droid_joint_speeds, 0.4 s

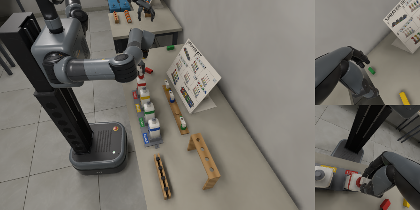R joints 94 39 -82 109 120 -77 -83, 414 38 964, 25 -6 -97, -94 22 -25, 18, tips 16 26 124, 24 57 126, 6 63 125, -13 40 66. L joints 72 128 -76 125 100 -44 18, 473 472 1081, 0 0 -100, -100 0 0, 68, tips 17 -4 124, 27 -89 125, 6 -89 125, -13 -41 66. Torso joints 645. Base. Camera 450 -871 1720, 5 64 -76, 100 -8 0

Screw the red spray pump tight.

[0.15, 0.33, -0.27, 0.37, -0.30, 0.86, 1.86, 1.00, 0.007, 0.066, -0.026, -0.001, -0.028, -0.016, 0.000, -0.032, -0.016, 0.000, 0.000, -0.009, 0.00, 0.00, 0.00, 0.00, 0.00, 0.00, 0.00, 0.29, 0.000, 0.000, 0.000, 0.000, 0.000, 0.000, 0.000, 0.000, 0.000, 0.000, 0.000, 0.000, 0.000, 0.000, 0.000, 0.000]
